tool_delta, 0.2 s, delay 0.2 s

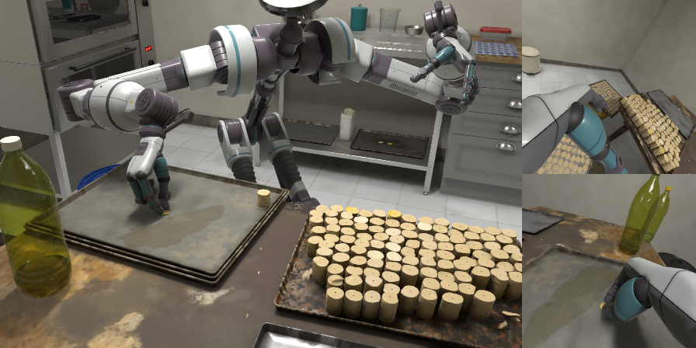R -246 603 1023, 28 94 -18, -52 0 -85, 0, tips 22 46 153, 25 69 155, 9 55 86. L 484 379 1268, -59 58 -56, -78 -23 58, 119, tips 21 13 152, 30 -130 154, 6 -130 154. Camera 633, 0 45 89, 100 0 0

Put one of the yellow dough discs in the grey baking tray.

R501500499500500500505t500494500i499507500m500500507 L500500500
